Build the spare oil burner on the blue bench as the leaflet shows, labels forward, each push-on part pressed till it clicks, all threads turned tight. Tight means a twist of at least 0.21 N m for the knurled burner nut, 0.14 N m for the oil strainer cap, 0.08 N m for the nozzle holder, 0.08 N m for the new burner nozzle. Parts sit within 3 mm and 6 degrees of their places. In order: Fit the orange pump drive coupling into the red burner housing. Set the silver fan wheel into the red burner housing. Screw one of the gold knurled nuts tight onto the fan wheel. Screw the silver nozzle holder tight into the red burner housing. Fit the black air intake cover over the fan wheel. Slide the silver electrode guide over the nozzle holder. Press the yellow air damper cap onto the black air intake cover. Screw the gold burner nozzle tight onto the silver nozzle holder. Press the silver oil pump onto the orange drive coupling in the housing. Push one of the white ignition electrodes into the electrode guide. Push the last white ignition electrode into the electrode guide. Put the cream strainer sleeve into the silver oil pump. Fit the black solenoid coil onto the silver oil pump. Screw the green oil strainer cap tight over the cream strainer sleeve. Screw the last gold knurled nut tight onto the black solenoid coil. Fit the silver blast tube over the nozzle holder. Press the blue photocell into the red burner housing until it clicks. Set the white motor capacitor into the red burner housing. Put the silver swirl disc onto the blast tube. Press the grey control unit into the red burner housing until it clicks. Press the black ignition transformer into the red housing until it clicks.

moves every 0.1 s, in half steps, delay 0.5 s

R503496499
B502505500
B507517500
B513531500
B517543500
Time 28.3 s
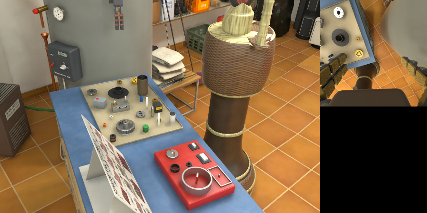C534 R444666694501600500483500599132e532539686

B519548500
B518545500
B514534500
B507519500
hold
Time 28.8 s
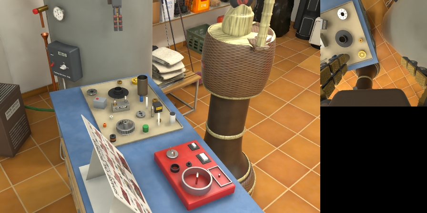C534 R443666686501600499483501599132e531539679

hold
hold
hold
hold
hold
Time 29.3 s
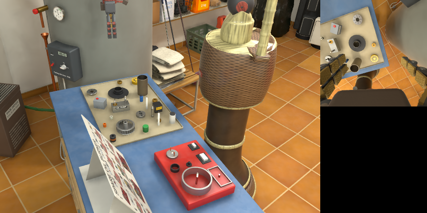C534 R438666666501600501483499599132e527539660

hold
hold
R504486486500498500460
R502480464500496500460
R499490430499492502460
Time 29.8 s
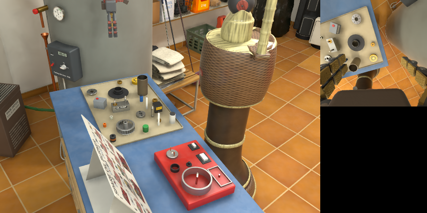C534 R439666667501600500483500599132e527539660

R501508405500490500500
R501524390500486500500
R499530386499484502460
R500534389499482502460
R501536392497482501460
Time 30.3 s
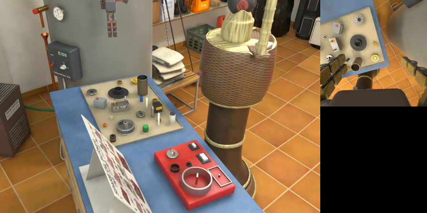C534 R439664663500600500482500598132e527538658

R502540394497482501460
R502542394497484501460
R502544394498484499460
R500544393498484499460
R499544395499482502460
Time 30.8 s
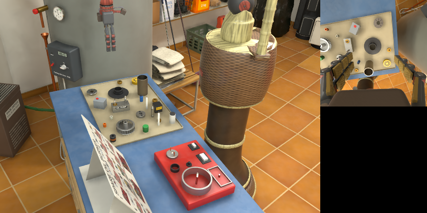C534 R438672635500600501469499595100e525541646

R501544396499482502500
R500544398497482501500
R500546398497484501500
R499548400497484501500
R501550400497484501500
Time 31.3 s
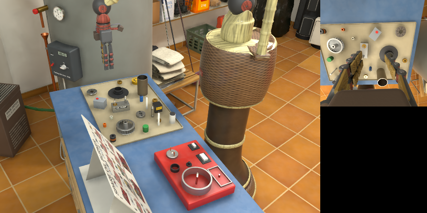C534 R438683607501600501455500589054e520550631

R500548409497486501500
R499546421499488502500
R500540448
R504534476
R502518496497500501500
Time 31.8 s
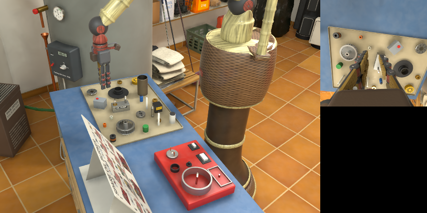C534 R438696580501600501442500581028e516562616

hold
hold
hold
hold
hold
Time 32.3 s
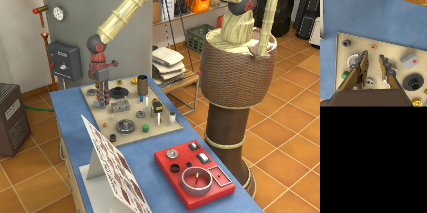C534 R438708565500600501436499577028e514575605

R503494503
R504492506
hold
hold
hold
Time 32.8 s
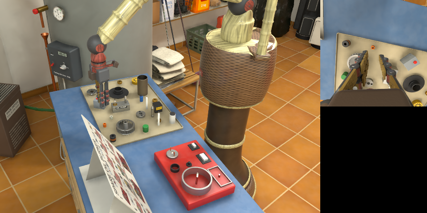C534 R438708565500600500436500577028e513576605

hold
R504514500
R504536500
R507560499
R504572500
R504576500
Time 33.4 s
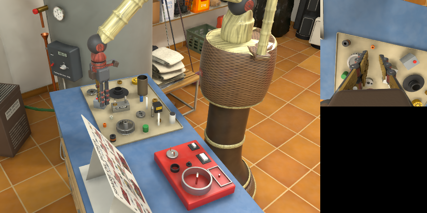C534 R438708565500600500436500577028e513575605

R502568501
R503550503
R503534503
R503516503
hold
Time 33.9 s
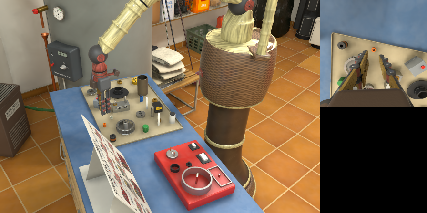C534 R438721564500600500436500577028e511583604

hold
hold
R502512501500498500500
R500528500
R502536501
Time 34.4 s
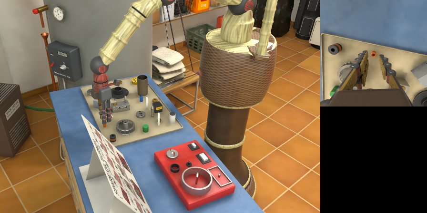C534 R438732564500600500436500577028e509592602

R499524502
R503510503
hold
hold
R501496503500500500479
hold
